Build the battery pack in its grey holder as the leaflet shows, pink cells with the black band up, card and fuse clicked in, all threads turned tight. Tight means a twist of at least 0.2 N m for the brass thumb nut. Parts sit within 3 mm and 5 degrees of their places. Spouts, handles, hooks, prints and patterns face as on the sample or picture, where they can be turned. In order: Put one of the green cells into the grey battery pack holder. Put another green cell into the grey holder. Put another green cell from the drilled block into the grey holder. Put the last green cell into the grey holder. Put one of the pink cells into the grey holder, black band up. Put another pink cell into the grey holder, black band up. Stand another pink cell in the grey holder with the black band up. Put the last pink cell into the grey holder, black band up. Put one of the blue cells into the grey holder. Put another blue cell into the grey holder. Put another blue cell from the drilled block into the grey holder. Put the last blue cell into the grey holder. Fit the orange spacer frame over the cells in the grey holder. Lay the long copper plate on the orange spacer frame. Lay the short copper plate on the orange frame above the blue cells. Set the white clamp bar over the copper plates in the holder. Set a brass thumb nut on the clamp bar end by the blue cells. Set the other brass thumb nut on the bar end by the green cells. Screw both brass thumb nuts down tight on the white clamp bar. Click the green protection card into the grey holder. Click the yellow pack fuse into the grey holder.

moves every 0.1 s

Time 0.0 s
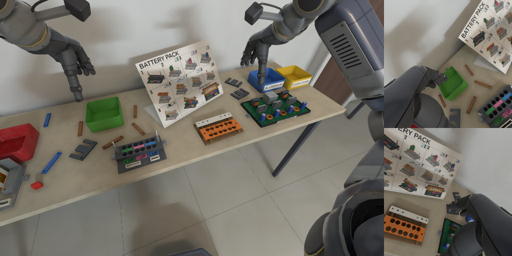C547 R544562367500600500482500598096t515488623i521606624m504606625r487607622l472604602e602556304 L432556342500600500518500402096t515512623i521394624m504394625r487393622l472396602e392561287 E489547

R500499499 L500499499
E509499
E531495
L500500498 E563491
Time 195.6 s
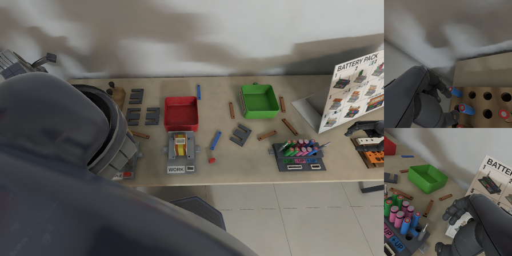C560 R642633313468594511464477590040t515519625i524574626m506574625r490540566l479539560e614586234 L347638381500600500556500417013t515473625i516434625m506457574r490460566l479461559e412603303 E534560

L499517498
L500521498
L501520499t500494500i500504500
L502518500i500505500
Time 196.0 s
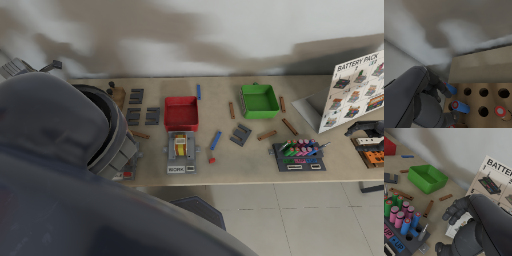C560 R642632313469594511464477590040t515519625i524574626m506574625r490540566l479539560e614586234 L348646381500600500556500417012t515473625i516434626m506457574r490460566l479461559e414605303 E534560

L502515499t500494500i500505500
L501508499t500494500i500505500
Lt500497499i500503499
Lt501493497i501508497m500500499r500500499l500500499
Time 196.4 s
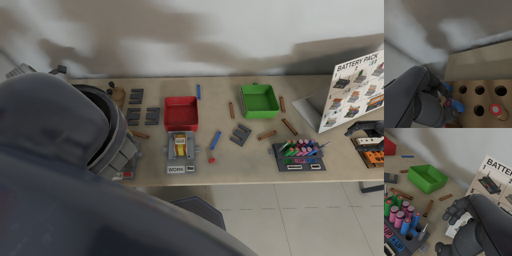C560 R642632313469594511464477590040t515519625i524574626m506574625r490540566l479539560e614586234 L348650381500600500556500417006t515468625i515438626m506457574r490460566l479461559e414605303 E534560

Lt501488495i502513495m500500497r500500497l500500497
Lt501485495i502514495
Lm500500497r500500497
Lm500500497r500500497l501499498
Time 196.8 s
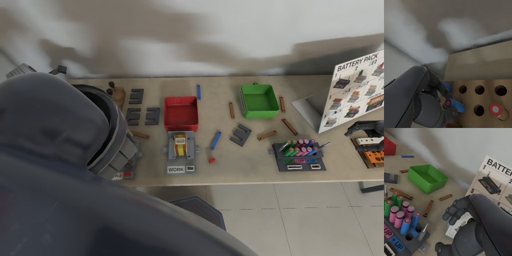C560 R642632313469594511464477590040t515519625i524574626m506574625r490540566l479539560e614586234 L348651381500600500556500417004t515467624i516439625m507456571r490460563l479461557e414605303 E534560

Lm500500497l501499498
Lm500500497r500500497l501499498
Lm500500497r500499497l500500498
hold
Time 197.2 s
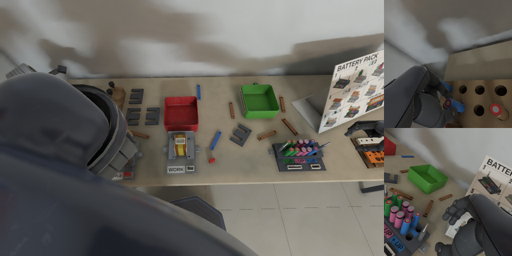C560 R642632313469594511464477590040t515519625i524574626m506574625r490540566l479539560e614586234 L348650381500600500556500417004t515467624i516439625m507456568r490459560l479460554e414605303 E534560

Lm500500497r500499497l500500498
L499499498
Lt502486496m500500497r500499498l500499498
hold
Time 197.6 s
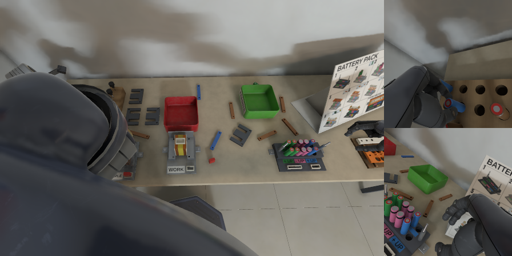C560 R642632313469594511464477590040t515519625i524574626m506574625r490540566l479539560e614586234 L348651381500600500556500417004t515467624i516439625m507456564r490458557l478459552e414605303 E534560

hold
L500488499m500499499r500499499l500499499
L500476499
L500462499
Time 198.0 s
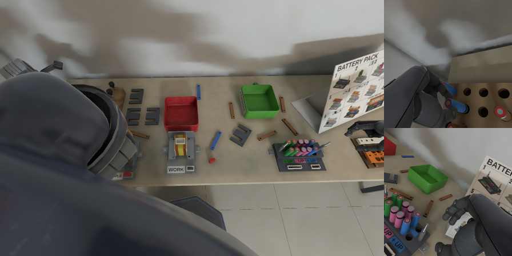C560 R642632313469594511464477590040t515519625i524574626m506574625r490540566l479539560e614586234 L348644381500600500556500417005t515467624i516439625m507455563r490457556l478458551e414605303 E534560

L502453499
L509449501500502500500
L519454505500504500500
L533466510500506500500e501499504
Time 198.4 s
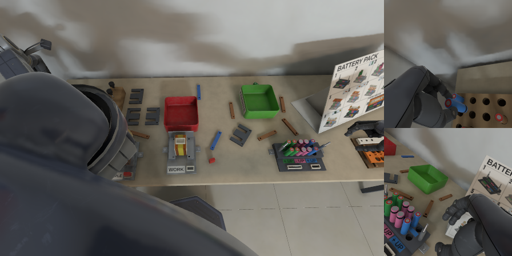C560 R642632313469594511464477590040t515519625i524574626m506574625r490540566l479539560e614586234 L354623383499600500553500415005t515467624i516439625m507455563r490457556l478458551e412601305 E534560

L543477514500507499500
L549486515500508499500
L551489516500508500500
L551491516500508500500
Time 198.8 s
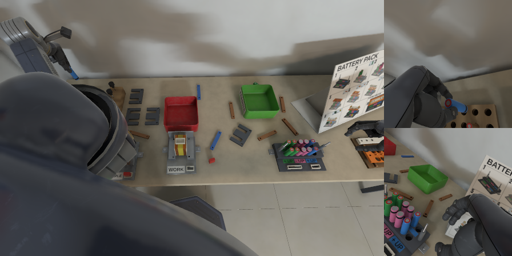C560 R642632313469594511464477590040t515519625i524574626m506574625r490540566l479539560e614586234 L375617390499600500543500410005t515467624i516439625m507455563r490457556l478458551e416604307 E534560

L550490516500509499500
L550490515500509499500
L551490514500508500500
L552491513500508500500e510501509
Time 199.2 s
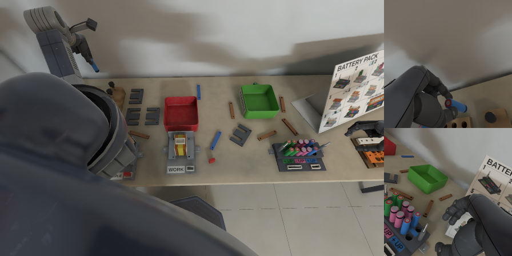C560 R642632313469594511464477590040t515519625i524574626m506574625r490540566l479539560e614586234 L398613397499600500531500405005t515467624i516439625m507455563r490457556l478458551e422606311 E534560

L552491512500508499500e509500509
L552491510500508499500
L552492508500508500500
L553493507500507500500
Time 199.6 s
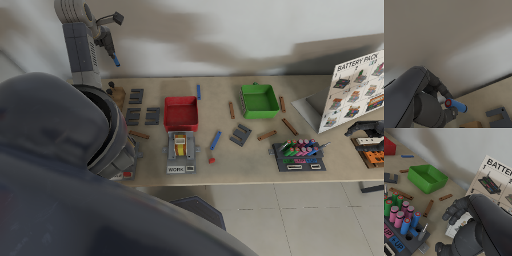C560 R642632313469594511464477590040t515519625i524574626m506574625r490540566l479539560e614586234 L418610402499600500520500402005t515467624i516439625m507455563r490457556l478458551e426607315 E534560

L553493505500507499500
L553493504500507499500
L553493502500507500500
L553494500500506500500e513498510
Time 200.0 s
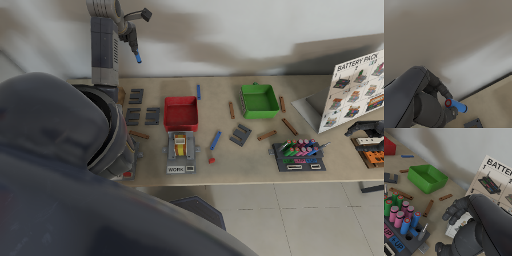C560 R642632313469594511464477590040t515519625i524574626m506574625r490540566l479539560e614586233 L445608404499600500509500400005t515467624i516439625m507455563r490457556l478458551e433607320 E534560

L553494498500506499500
L554495496500506499500
L554496494500506500500
L553497492500505500500
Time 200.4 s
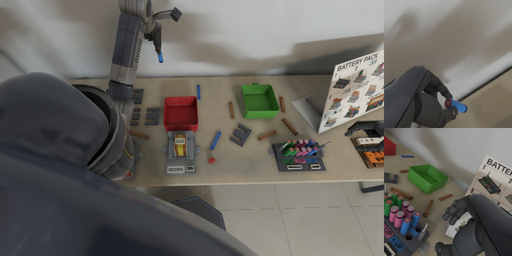C560 R642632313469594511464477590040t515519625i524574626m506574625r490540566l479539560e614586233 L469606402500600500500500400005t515467624i516439625m507455563r490457556l478458551e440606324 E534560

L552497490501505500500
L552498487500505499500e518498508
L552499486500504499500e518497508
L551499484500504500500
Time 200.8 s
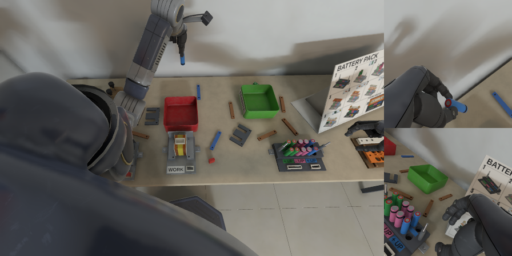C560 R642632313469594511464477590040t515519625i524574626m506574625r490540566l479539560e614586233 L492605397500600500493500400005t515467624i516439625m507455563r490457556l478458551e448606327 E534560

L550500482500504500500
L550500480500503500500
L549501479500503500500
L548502477500503499500e524496504
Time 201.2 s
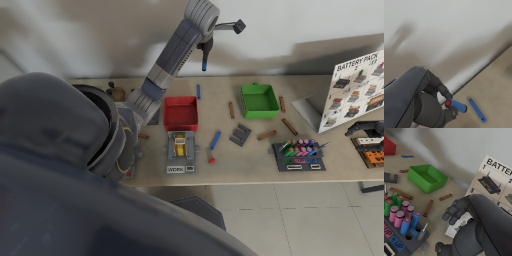C560 R642632313468594511464477590040t515519625i524574626m506574625r490540566l479539560e614586233 L514606388500600500488500401005t515467624i516439625m507455563r490457556l478458551e459605329 E534560

L547502475500502499500e524495504
L546502473500502500500
L545503472
L545504471
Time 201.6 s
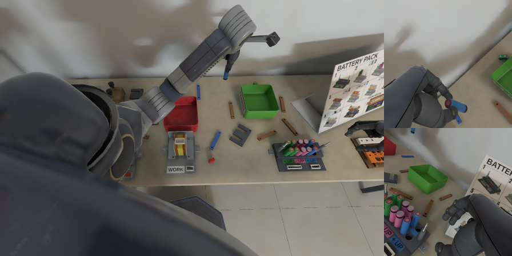C560 R642632313468594511464477590040t515519625i524574626m506574625r490540566l479539560e614586233 L535608376500600500486500401005t515467624i516439625m507455563r490457556l478458551e470603330 E534560

L544504469500501499500
L543505468e528494497
L541505467
L540505466
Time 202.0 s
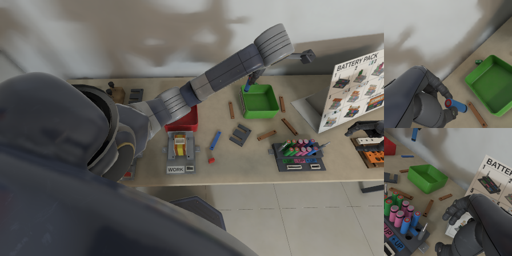C560 R642632313468594511464477590040t515519625i524574626m506574625r490540566l479539560e613586233 L554610362500600500485500401005t515467624i516439625m507455563r490457556l478458551e483602328 E534560

L539506464
L538506464
L538506463500499500500
L538506463e532489486
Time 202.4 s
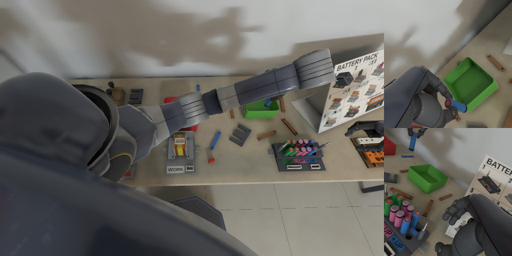C560 R642633313468594511464477590040t515519625i524574626m506574625r490540566l479539560e613586233 L572613346500600500486500401005t515467624i516439625m507455563r490457556l478458551e497599322 E534560

L538506463e532487485
L537506464e532487481
L537506464500499499500e532486478
L535506465
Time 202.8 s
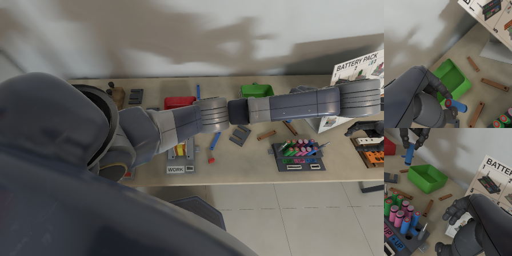C560 R642633313468594511464477590040t515519625i524574626m506574625r490540566l479539560e613586234 L589617330500600500487500401005t515467624i516439625m507455563r490457556l478458551e511593314 E534560

L532506468
L524503476
L514501485
L505500493
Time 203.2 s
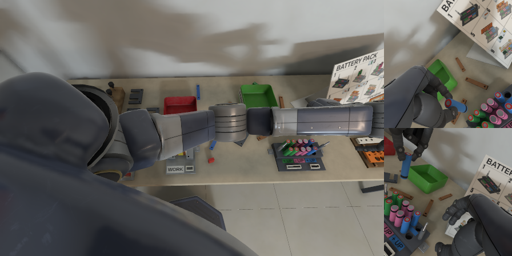C560 R641633313468594512464477590040t515519625i524574626m506574625r490540566l479539560e613587234 L599618321500600500487500401005t515467624i516439625m507455563r490457556l478458551e519589306 E534560

hold
hold
Lt500486496
hold
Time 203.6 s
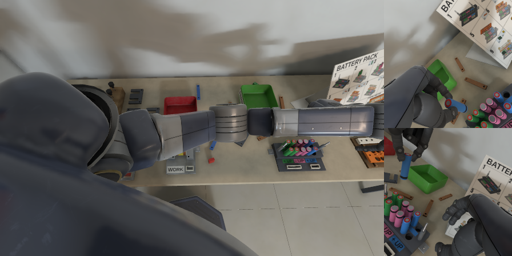C560 R641633313468594511464477590040t515519625i524574626m506574625r490540566l479539560e613587234 L599618320500600500487500401005t515467624i516439625m507455563r490457556l478458551e520588305 E534560

hold
L498500500
L497500501
hold
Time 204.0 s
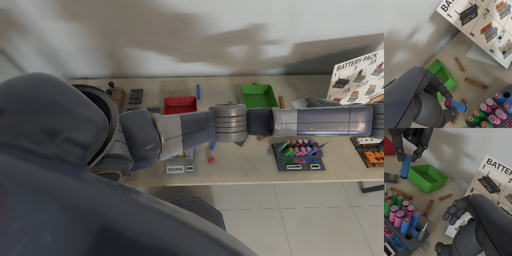C560 R641633313468594511464477590040t515519625i524574626m506574625r490540566l479539560e613586234 L599619321500600500487500401005t514467624i516439625m507455563r490457556l478458551e519589305 E534560

hold
hold
B501499500
B505492500
Lt502486496 B513480501
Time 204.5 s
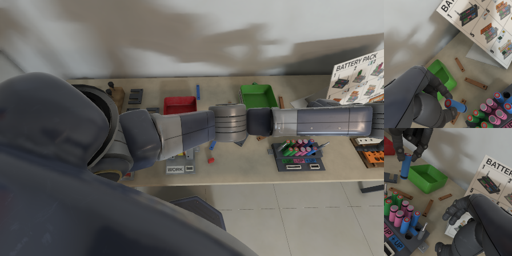C560 R642632313469594511464477590040t515519625i524574626m506574625r490540566l479539560e614586234 L599618321501600500487500401005t514467624i516439625m507455563r490457556l478458551e521589305 E534560

B522468501
B527462501
B526463500
L500499499500499501500 B520470500
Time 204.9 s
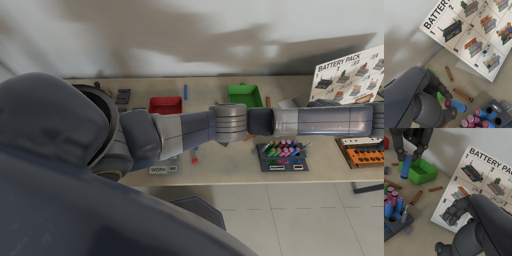C560 R641633313468594511464477590040t515519625i524574626m506574625r490540566l479539560e612586234 L599619321500600500487500401005t514467624i516439625m507455563r490457556l478458551e518588305 E534560

L493496498 B511483500
L489495498500500499500
hold
hold
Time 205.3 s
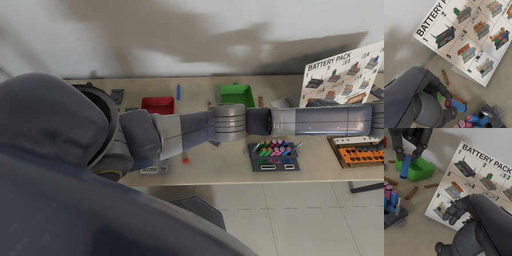C560 R640632313469594512464477590040t515519625i524574626m506574625r490540566l479539560e613587233 L597618321500600500488500401005t514467624i516439625m507455563r490457556l478458551e519589306 E534560

hold
hold
hold
hold
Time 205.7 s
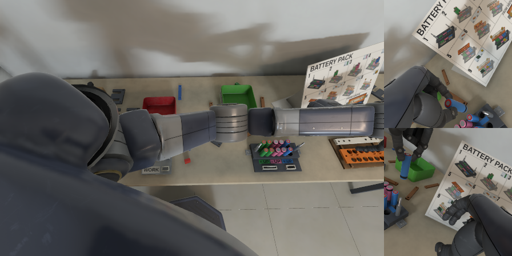C560 R642633313468594511464477590040t515519625i524574626m506574625r490540566l479539560e613586234 L599619321499600500488500401005t514467624i516439625m507455563r490457556l478458551e520588305 E534560

Lt503486495i502513496
hold
hold
L500509501
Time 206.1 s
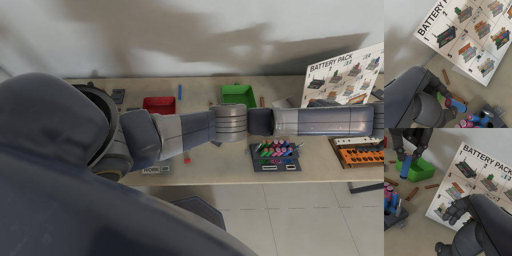C560 R642632313469594511464477590040t515519625i524574626m506574625r490540566l479539560e614587234 L599618321500600500488500401004t515466624i515439625m507455563r490457556l478458551e520588305 E534560

L501519501
L499531501
L497539501
L496542500
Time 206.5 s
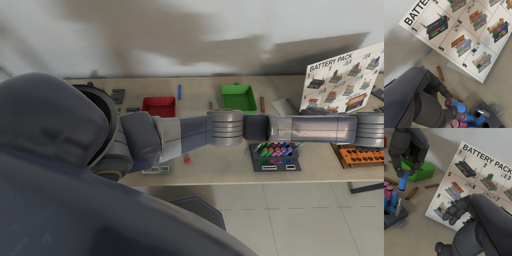C560 R641633313468594512464477590040t515519625i524574626m506574625r490540566l479539560e613586234 L599632321499600500488500401004t516466624i515439625m507455563r490457556l478458551e517593303 E534560

L496539499
L497529498
L498517498t501487496
L498507499
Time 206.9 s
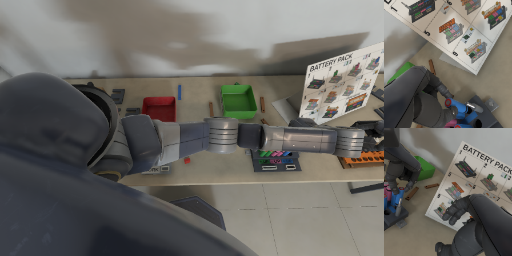C560 R642633313468594511464477590040t515519625i524574626m506574625r490540566l479539560e613586234 L598645321500600500488500401004t516466624i515439625m507455563r490457556l478458551e516598301 E534560

hold
L498499500
hold
hold
L500501499
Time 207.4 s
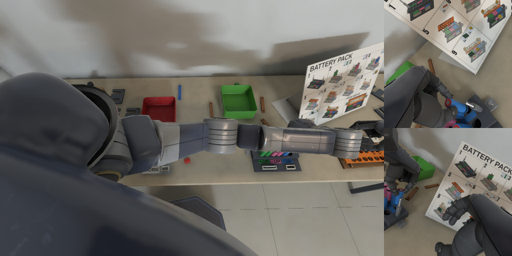C560 R642633313468594511464477590040t515519625i524574626m506574625r490540566l479539560e613586234 L598646321500600500488500401004t516466624i515439625m507455563r490457556l478458551e516598301 E534560

L501503499501500500500
L500503499
L500503499501500500500
L499504499
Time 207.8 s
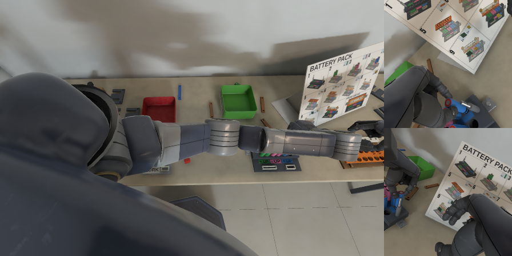C560 R642633313468594511464477590040t515519625i524574626m506574625r490540566l479539560e613586234 L599648321499600501488501401004t516466624i515439625m507455563r490457556l478458551e516597300 E534560

L498504499
L498504499
L498504500
L498504500
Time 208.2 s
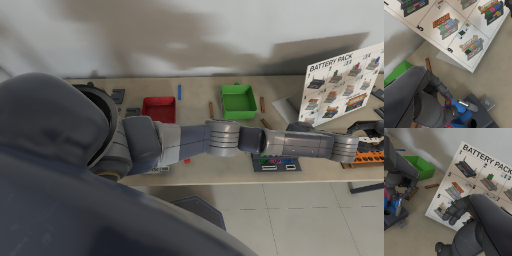C560 R641633313468594511464477590040t515519625i524574626m506574625r490540566l479539560e613586234 L599650321499600501488501401004t516466624i515439625m507455563r490457556l478458551e516598299 E534560

L498504500t500488496i502515495
L498504500
L498503500
L498502499
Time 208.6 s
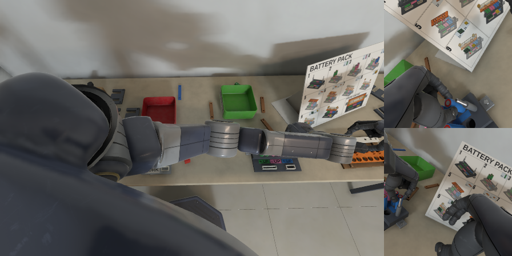C560 R642633313468594512464477590040t515519625i524574626m506574625r490540566l479539560e613586234 L599651321499600501488501401005t515467624i515439625m507455563r490457556l478458551e516598299 E534560

hold
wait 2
L498501500t500493498i501507498
Lt500499500i500500501
L498500500t500501500i500498500
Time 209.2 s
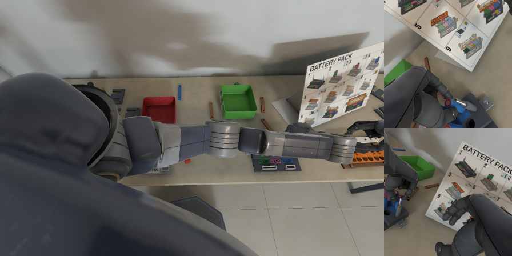C560 R642633313468594511464477590040t515519625i524574626m506574625r490540566l479539560e613586234 L599651321500600502488501401006t515467624i515439626m507455563r490457556l478458551e517598299 E534560

L498498500t500503500i500497500
L498489500i500498499
L498477500t500502500
L496464502m500500502r500501502l500501501
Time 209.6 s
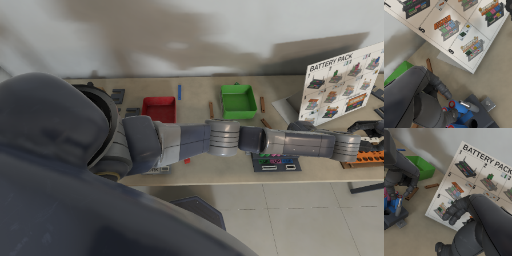C560 R641633313468594511464477590040t515519625i524574626m506574625r490540566l479539560e613586234 L599647321499600501488501401010t515470624i515436625m507455563r490457556l478458551e516597300 E534560

L493456505500499500500t500501500m500500504r500503503l501503503e501489513
L485460516500498500500t500501500m500501504r500502506l500502504e496492519
L477470527500497500500m499501507r500501504l501502506
L470478535500496500500m499500505r500500503
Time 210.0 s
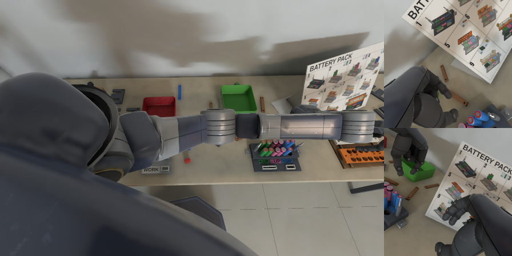C560 R641633313468594512464477590040t515519625i524574626m506574625r490540566l479539560e613587234 L593630328500600501491501400010t515471624i515435625m507456568r490460561l478461555e513596308 E534560

L467482539500496500500r500500502l501500504
L465484539500496501500m500500502r500500502
L464485539500495501500m500500502r500500502l500500502
L464486538500495500500m500500502r500500502e477502520
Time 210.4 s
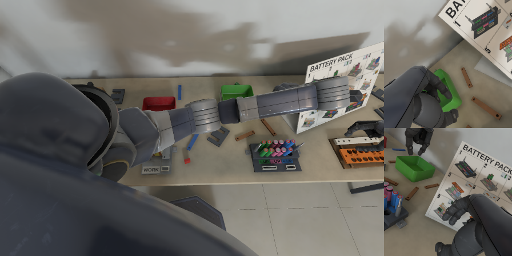C560 R642633313468594511464477590040t515519625i524574626m506574625r490540566l479539560e613586233 L579623345499600501497501400010t515471624i515435625m506456572r490460563l479461559e504598317 E534560

L463486537501496500500m500500502r500500502e476501520
L461486536501496500500m500500502r500500502
L460487535500495500500
L459488534500495500500
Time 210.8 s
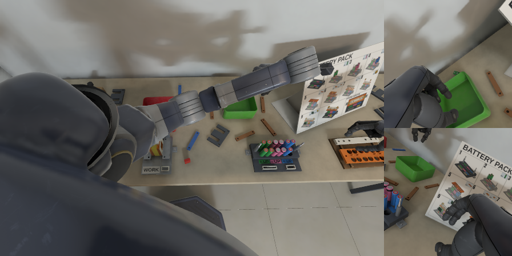C560 R642633313468594511464477590040t515519625i524574626m506574625r490540566l479539560e613586233 L565618359500600502503502400010t515471624i515435625m506456574r490460565l478461559e493600324 E534560

L458488533500495500500
L456489531500495500500
L455490530500496501500e474500511
L454491529500496501500e473500510
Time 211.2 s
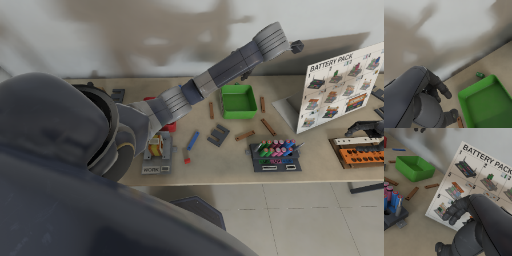C560 R642633313468594512464477590040t515519625i524574626m506574625r490540566l479539560e613586233 L544613376499600501511501401010t515471624i515435625m506456574r490460566l479461559e482601329 E534560

L453492527500495500500e474501507
L452494525500495500500e474503504
L452494524500495500500e475502503
L451495522500496500500e475503502
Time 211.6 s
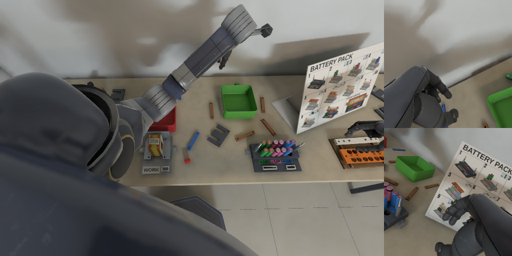C560 R642633312468594511464477590040t515519625i524574626m506574625r490540566l479539560e614586233 L524610387499600501518501402010t515471624i515435625m506456574r490460566l478461559e470602331 E534560

L450496520500496500500e475503500
L448497518500495500500e475503499
L448497517500495500500t500502500i499498500e475503497
L448499515501496500500e476504496
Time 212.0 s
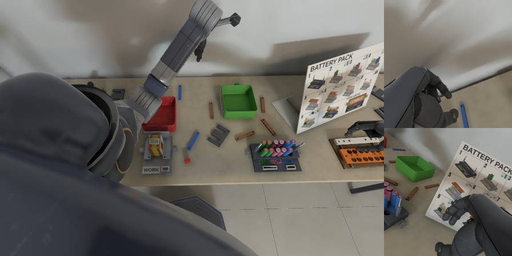C560 R642633312468594511464477590040t515519625i524574626m506574625r490540566l479539560e614586233 L501608396499600501525501403011t515471624i515435625m506456574r490460566l479461559e459604330 E534560

L447500512500496500500i500498500e476504494
L446501510500496500500
L447501509500496500500
L446503507500495500500
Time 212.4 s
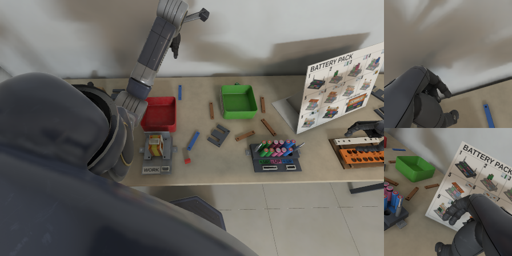C560 R642633312468594511464477590040t515519625i524574626m506574625r490540566l479539560e614586233 L481609401499600501530501405013t514473624i515433625m506456574r490460566l479461559e448606327 E534560

L446505505500496500500
L446505503500496500500
L447505502500496501500e480503489
L446506500500496501500e480503488
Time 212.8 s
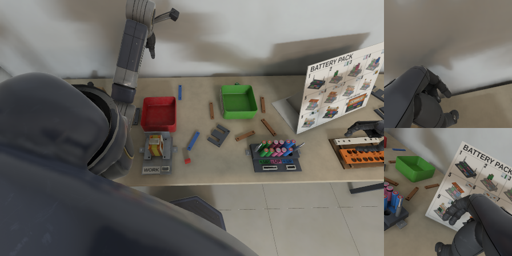C560 R642633313468594511464477590040t515519625i524574626m506574625r490540566l479539560e614586233 L454611404499600500537500407013t514473624i515433625m506456574r490460566l479461559e440608322 E534560

L446507498500496500500e482504487
L447508497501497500500
L447509496501497500500
L447509494500496500500
